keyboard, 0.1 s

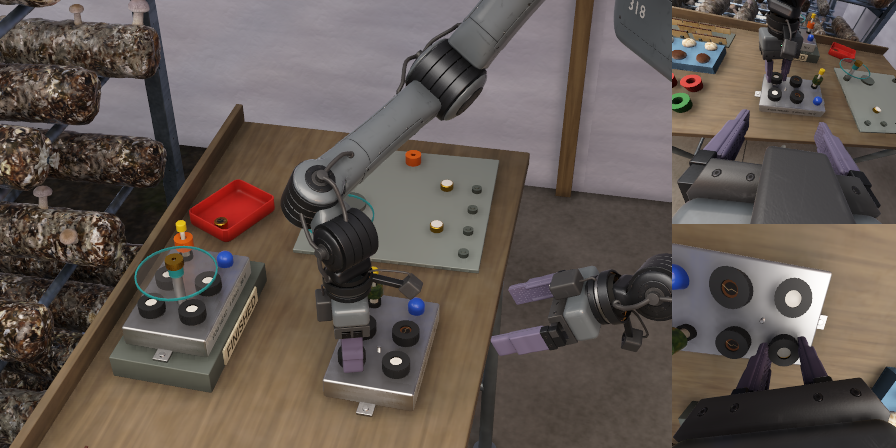R -25 1052 1054, 0 100 0, 7 0 -100, 39. L 195 949 1005, -81 50 30, 35 0 94, 94. Base. Camera 1111, -3 61 79, 100 5 0

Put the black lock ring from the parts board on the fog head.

R> e12 x39
